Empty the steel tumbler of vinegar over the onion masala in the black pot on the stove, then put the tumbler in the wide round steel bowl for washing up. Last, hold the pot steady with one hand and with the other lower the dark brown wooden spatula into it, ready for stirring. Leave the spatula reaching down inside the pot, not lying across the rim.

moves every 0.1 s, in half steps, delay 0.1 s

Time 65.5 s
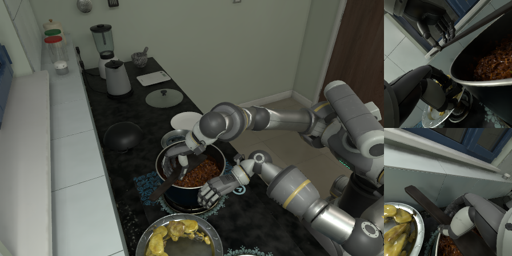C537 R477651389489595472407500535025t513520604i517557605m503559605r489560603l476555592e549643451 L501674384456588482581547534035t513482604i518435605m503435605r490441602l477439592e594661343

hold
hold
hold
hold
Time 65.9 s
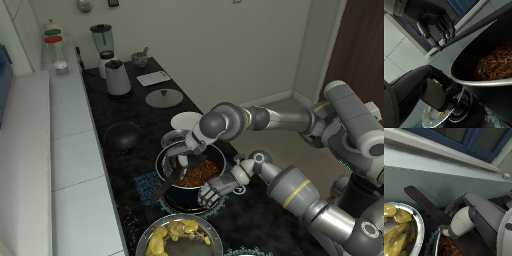C537 R477651389489595472407500535025t513520604i517557605m503559605r489560603l476555592e549643451 L501674384456588482581547534035t513482604i518435605m503435605r490441602l477439592e594661343

hold
hold
hold
hold
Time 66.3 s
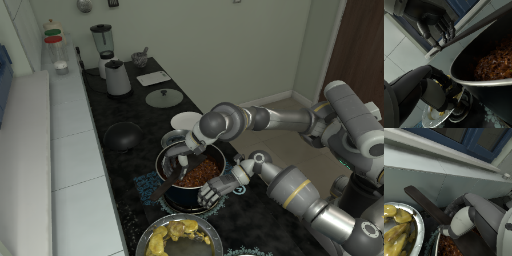C537 R477651389489595472407500535025t513520604i517557605m503559605r489560603l476555592e549643451 L501674384456588482581547534035t513482604i518435605m503435605r490441602l477439592e594661343

hold
R500502502496500502500
R503508506490500505500
R501512510486498505500
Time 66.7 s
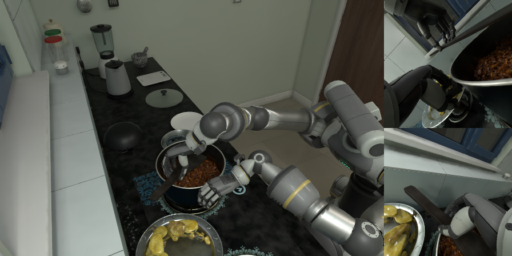C537 R477651390488595470407499536025t513520604i517557605m503559605r489560603l476555592e548643452 L501674384456588482581547534035t513482604i518435605m503435605r490441602l477439592e594661343

R503514510485496508500
R503516510483494508500
R503518510481494510500
R503518510481496510500
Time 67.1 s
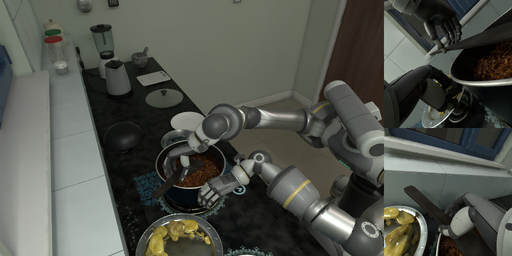C537 R477655391484589458406498533025t513520604i517557605m503559605r489560603l476555592e543650463 L501674384456588482581547534035t513482604i518435605m503435605r490441602l477439592e594661343

R505520510483496508500e489528549
R503520508484496506500
R501518506486496505500
R500518502490498505500
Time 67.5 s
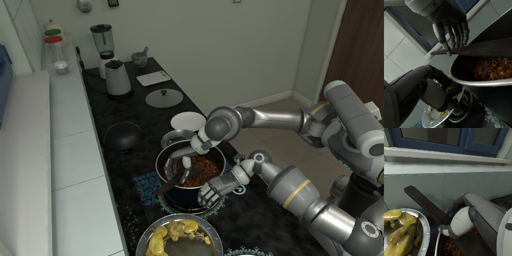C537 R477659393480582447405497530025t512520604i517557605m503559605r489560603l476555592e540657473 L501673384456588482581547534035t513482604i518435605m503435605r490441602l477439592e594661343

R502512502
R502506500498500500500
hold
hold
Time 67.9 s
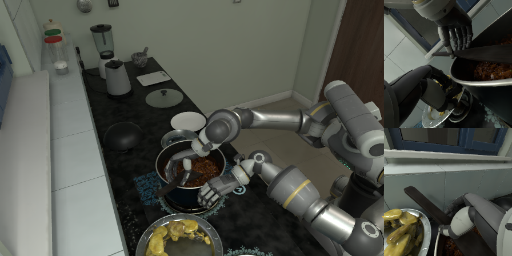C537 R477661393479580444405497530025t513520604i517557605m503559605r489560603l476555592e540660477 L501674384456588482581547534035t513482604i518435605m503435605r490441602l477439592e594661343

hold
hold
hold
Lt501487498
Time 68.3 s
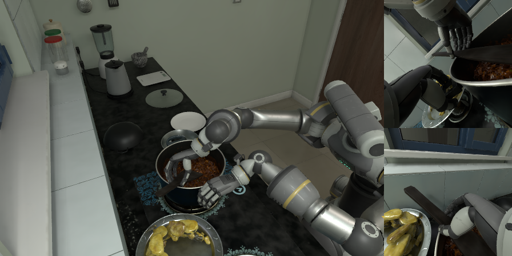C537 R477661393480580444405497530025t513520604i517557605m503559605r489560603l476555592e540660477 L501674384456588482581547534035t513482604i518435605m503435605r490441602l477439592e594661343

hold
Rt501521494r501494498
hold
hold
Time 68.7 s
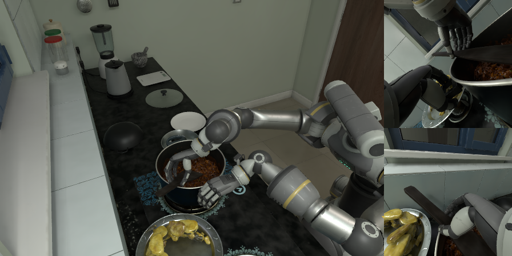C537 R477661393480580444405497530025t513520604i517557605m503559605r489559602l476555592e540660476 L501674384456588482581547534035t513482604i518435605m503435605r490441602l477439592e594661343

Rm501495499r500496499
hold
hold
hold
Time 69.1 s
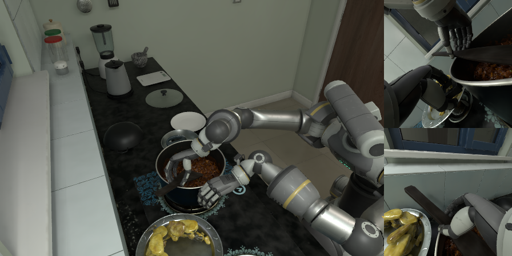C537 R477661393480580444405497530025t513520605i517557605m504559605r489559602l477555592e540660476 L501674384456588482581547534035t513482604i518435605m503435605r490441602l477439592e594661343

hold
hold
hold
hold
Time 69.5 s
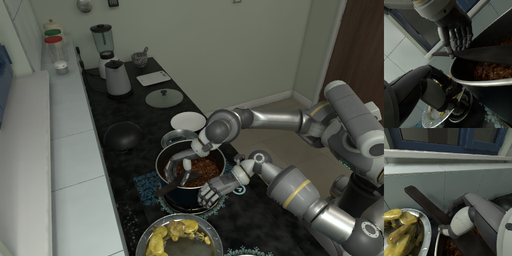C537 R477661393480580444405497530025t513520605i517557605m504559605r489559602l477555592e540660477 L501674384456588482581547534035t513482604i518435605m503435605r490441602l477439592e594661343

hold
hold
hold
hold
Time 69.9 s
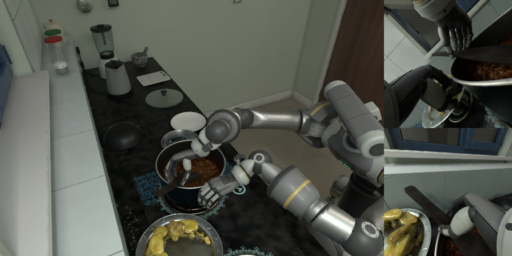C537 R477661393480580444405497530025t513520605i517557605m504559605r489559602l477555592e540660477 L501674384456588482581547534035t513482604i518435605m503435605r490441602l477439592e594661343

hold
hold
hold
hold
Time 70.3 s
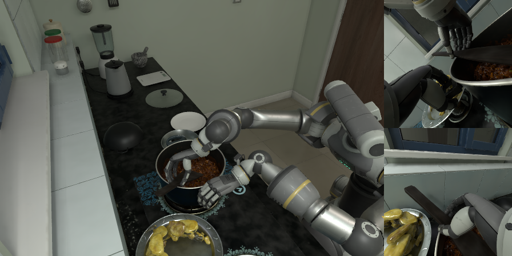C537 R477661393480580444405497530025t513520605i517557605m504559605r489559602l477555592e540660477 L501674384456588482581547534035t513482604i518435605m503435605r490441602l477439592e594661343

hold
hold
hold
hold
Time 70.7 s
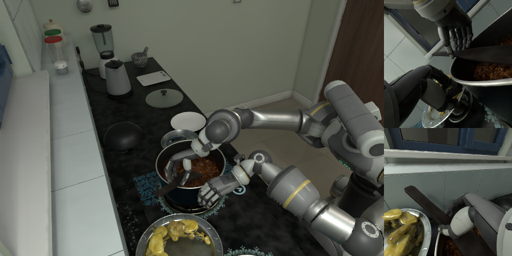C537 R477661393480580444405497530025t513520605i517557605m504559605r489559602l477555592e540660477 L501674384456588482581547534035t513482604i518435605m503435605r490441602l477439592e594661343

hold
hold
hold
hold
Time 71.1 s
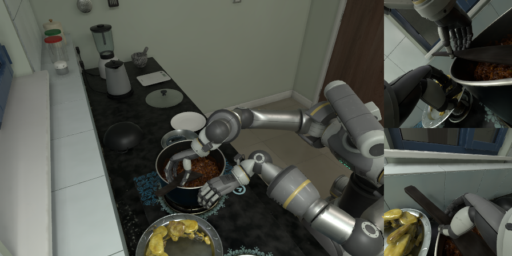C537 R477661393480580444405497530025t513520605i517557605m504559605r489559602l477555592e540660477 L501674384456588482581547534035t513482604i518435605m503435605r490441602l477439592e594661343

hold
hold
hold
hold
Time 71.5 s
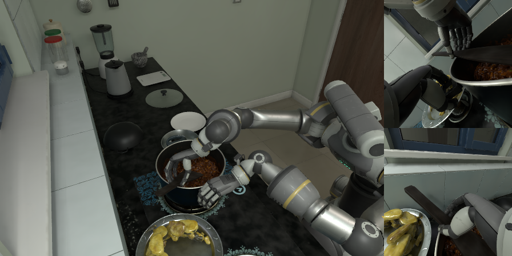C537 R477661393480580444405497530025t513520605i517557605m504559605r489559602l477555592e540660477 L501674384456588482581547534035t513482604i518435605m503435605r490441602l477439592e594661343

hold
Rt500522493i500491498m500494498
hold
hold
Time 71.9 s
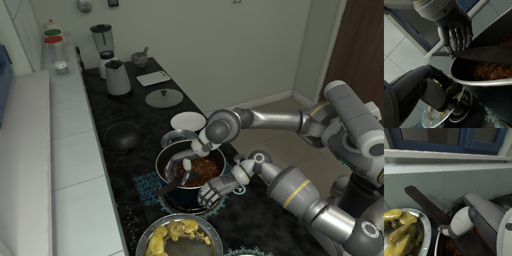C537 R477661393480580444405497530025t513520604i517557605m504559605r489560602l477555592e540660477 L501674384456588482581547534035t513482604i518435605m503435605r490441602l477439592e594661343

hold
hold
hold
hold
